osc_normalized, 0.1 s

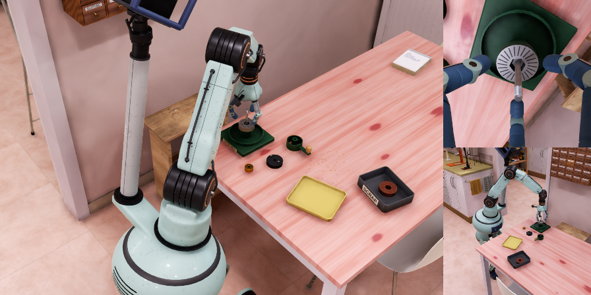R 403 254 854, 0 0 -100, 11 99 0, 65, tips 0 -41 146, 35 20 146, -36 20 147. Base. Camera -628 -840 2056, 48 57 -67, 77 -64 0

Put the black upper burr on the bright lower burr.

[0.000, -0.021, 0.090, 0.000, 0.000, 0.000, 0.07, 0.000, 0.000, 0.000, 0.000, 0.000, 0.000, 0.000, 0.000, 0.000, 0.000, 0.000, 0.000]
